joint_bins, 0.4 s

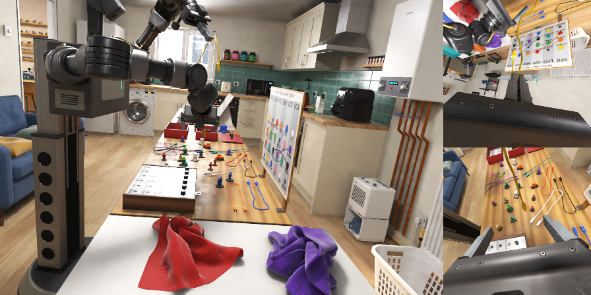R joints 98 45 -102 95 -42 41 58, 538 -157 1016, -14 77 -62, 98 18 0, 105. L joints 145 -2 -97 80 -64 16 156, 538 -109 1344, 62 -35 -71, 50 87 1, 3. Torso joints 705. Base. Camera 716 -1257 1215, -8 97 -23, 99 10 10

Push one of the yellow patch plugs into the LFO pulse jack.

128 128 128 128 128 128 128 243 128 128 128 127 128 130 127 0 128 128 128 128
